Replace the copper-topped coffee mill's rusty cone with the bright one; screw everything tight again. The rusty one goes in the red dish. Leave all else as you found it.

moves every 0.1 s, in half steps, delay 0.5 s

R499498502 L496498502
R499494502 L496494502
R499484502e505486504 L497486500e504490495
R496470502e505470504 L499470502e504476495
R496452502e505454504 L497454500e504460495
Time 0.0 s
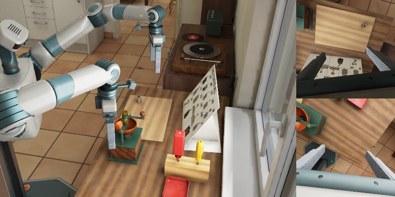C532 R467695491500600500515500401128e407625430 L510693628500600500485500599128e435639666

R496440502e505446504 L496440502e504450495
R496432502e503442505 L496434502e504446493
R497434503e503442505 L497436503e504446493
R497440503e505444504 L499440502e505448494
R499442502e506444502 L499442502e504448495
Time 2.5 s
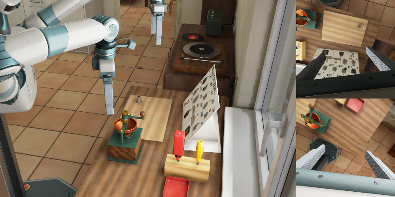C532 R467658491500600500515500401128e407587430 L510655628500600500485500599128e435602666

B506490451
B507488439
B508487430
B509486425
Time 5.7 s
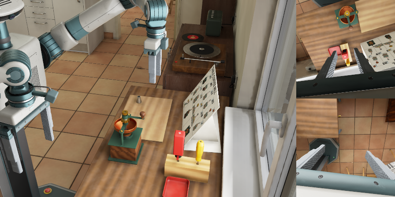C532 R423658423500600500464500407128e340587401 L505658534501600500532500595043e480598613

L434612541500492503500e510542535
L450620531500492503500e517548520
L463620521499492502500e523552507
L478600513e523546501
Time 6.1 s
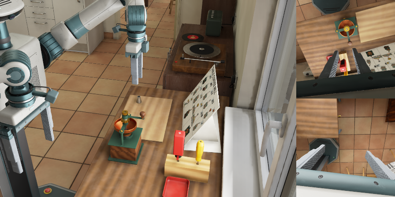C532 R423658423500600500464500407128e341587401 L488668545501600500528500596043e476599628

L486574507500496500500
L493542505500498500500
hold
hold
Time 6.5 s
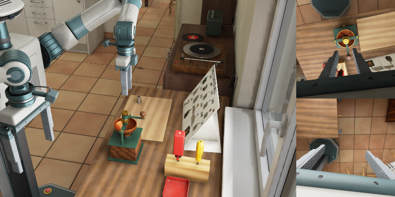C532 R423658423500600500464500407128e341587401 L478686551500600500523500597043e477604635

hold
hold
hold
hold
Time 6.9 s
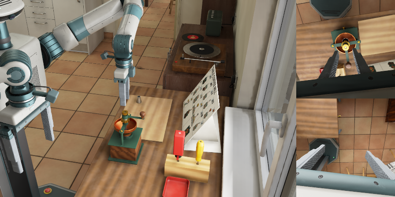C532 R423658423500600500464500407128e341587401 L476698552500600500521500598043e480610634

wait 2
L497520503
L497542503
L496570505
L497580503e522538487
L497570503
L499546502
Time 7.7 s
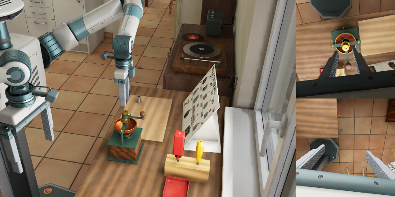C532 R423658423500600500464500407128e341587401 L476698552500600500521500598043e480611635

L497524500
hold
hold
hold
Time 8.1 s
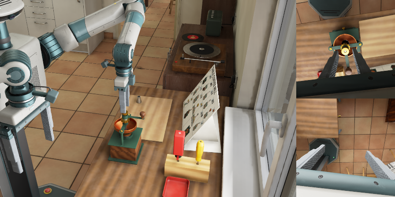C532 R423658423500600500464500407128e341587401 L476709552500600500521500598043e483616633

L500498503500500500468
hold
hold
hold
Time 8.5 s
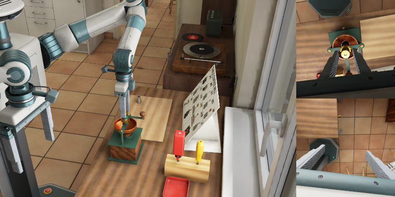C532 R423658423500600500464500407128e341587401 L476713552500600500521500598043e484618632

L499498504500492500500
L499498504500454500500
L499498504500410500500e497488495
L499498504500374500500
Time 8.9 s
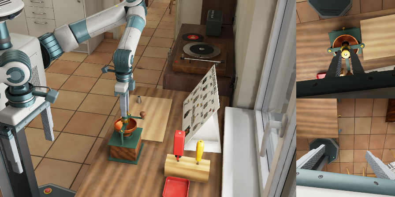C532 R423658423500600500464500407128e341587401 L476713552500600500521500598025e484619632

L499498504500358500500e495480490
L499498504500354500500
L499498504500352500500e495480490
L499498504500352500500
L499498504500352500500e495478490
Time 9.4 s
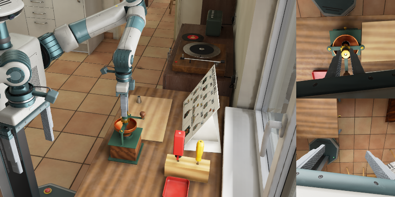C532 R423658423500600500464500407128e341587401 L476713552500600500502500600025e484618632

L499498504500352500500
L498498506500352500500e493476489
L498498506500352500500
L498498506500352500500e492474488
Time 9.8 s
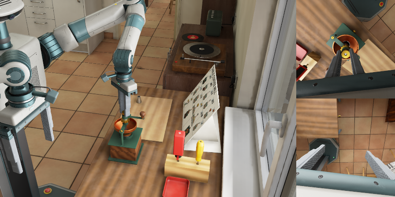C532 R423658423500600500464500407128e341587401 L476713552500600500431500572025e483615631

L498498506499352502500
L496498505499352502500e490474487
L496498505499352502500
L496498505500352503500e490472484
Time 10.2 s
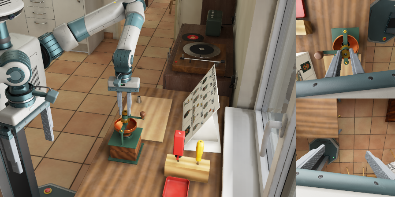C532 R423658423500600500464500407128e341587401 L476713552500600500400500499025e482612630

L496498505500352503500
L496498505500352503500
L496498505500350500500e490470481
L496498505500350500500
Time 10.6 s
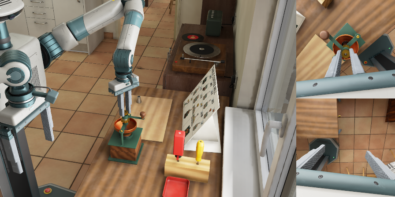C532 R423658423500600500464500407128e341587401 L476713552501600500432500426025e481608628

L495498503500352500500e487464476
L495498503500360500500
L496498502500398500500
L496498502500440500500
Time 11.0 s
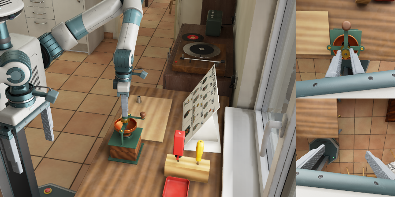C532 R423658423500600500464500407128e341587401 L476713552500600500507500400025e479603626

hold
hold
hold
hold
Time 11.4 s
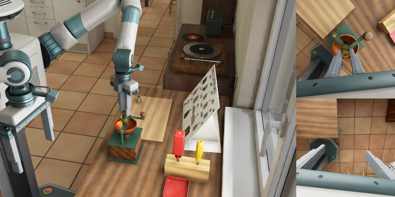C532 R423658423500600500464500407128e341587401 L476713552500600500578500437025e477598623

L496498502500500500511
hold
hold
hold
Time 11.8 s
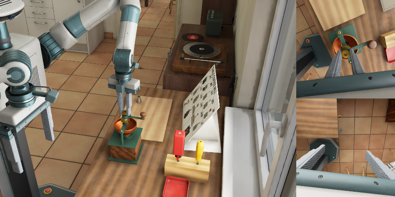C532 R423658423500600500464500407128e341587401 L476713552500600500591500459025e477596622

L499500502499526502500e514530517
L499500502499570502500e532580546
L500500503500610500500e540606558
L502498504500636500500
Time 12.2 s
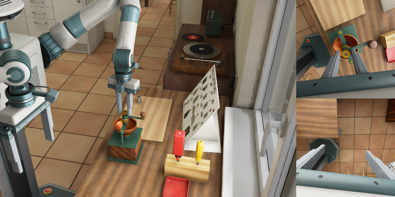C532 R423658423500600500464500407128e340587401 L476713552500600500591500459036e477596621

L502498504498644499500
L499498502498648499500e511536515
L496498502498648499500
L497498500500648500500
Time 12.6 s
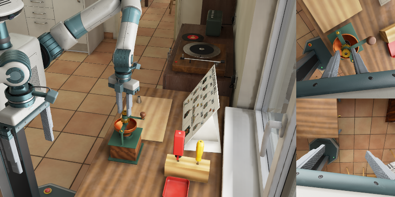C532 R423658423500600500464500407128e341587401 L475713552500600500581500442036e478600624

L499500502500648500500e507522504
L499500502500650500500
L499498502498650499500e505516504
L497498503498650499500
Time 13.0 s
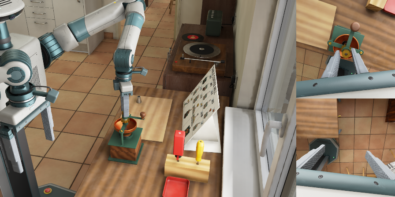C532 R423658423500600500464500407128e341587401 L476713552500600500515500401036e482613630

L499498502498648499500
L499498502500648500500e506520502
L499500502500648500500
L499500502500648500500e504514501
